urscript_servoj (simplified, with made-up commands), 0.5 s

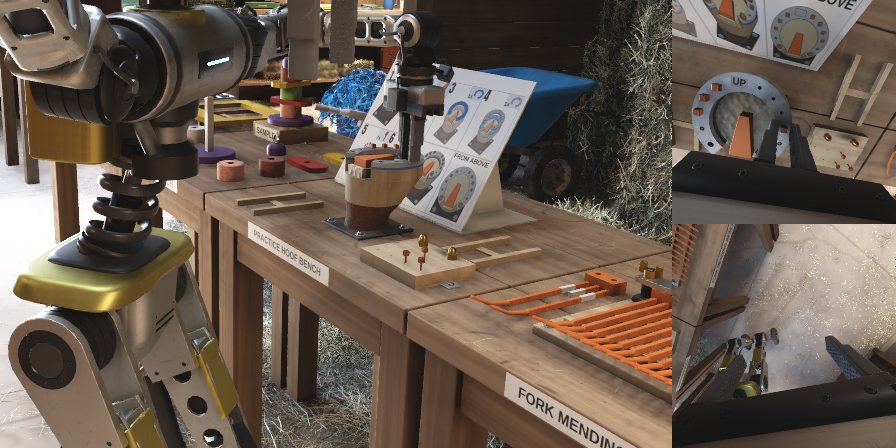R joints -5 127 27 93 -51 104 -161, 352 -381 383, 0 0 -100, 0 -100 0, 110. L joints 72 93 -67 123 -87 94 -103, 313 390 145, 0 0 -100, 72 -69 0, 16. Torso joints 424. Base. Camera 519 -1034 452, -22 93 -29, 97 24 4
right: servoj([-0.0939, 2.2097, 0.4676, 1.6276, -0.8916, 1.8153, -2.8123])
right: rq_move(0)
left: servoj([1.2526, 1.6169, -1.1655, 2.1532, -1.5112, 1.6407, -1.7971])
left: rq_move(217)
set_torso([0.424])
set_base([0.000, 0.000, 0.0000])

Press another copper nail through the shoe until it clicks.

right: servoj([-0.0937, 2.2088, 0.4670, 1.6285, -0.8924, 1.8147, -2.8123])
left: servoj([1.2710, 1.6082, -1.1420, 2.1497, -1.4914, 1.6779, -1.7902])
left: rq_move(204)
set_base([0.000, 0.000, 0.0001])
